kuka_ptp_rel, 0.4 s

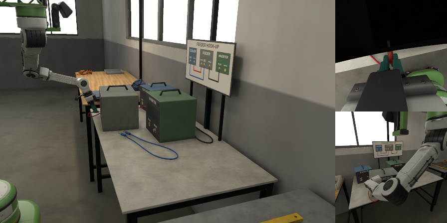R joints -109 57 109 87 -62 -53 18, 654 322 66, 35 -2 -94, -7 -100 -1, 14. Torso joints 601. Base. Camera 492 -1631 655, 34 89 -29, 94 -35 3

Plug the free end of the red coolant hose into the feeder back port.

PTP_REL {A1 1.71, A2 -0.33, A3 -0.94, A4 -1.02, A5 0.17, A6 -0.23, A7 -0.49}
GRIP(0.0)
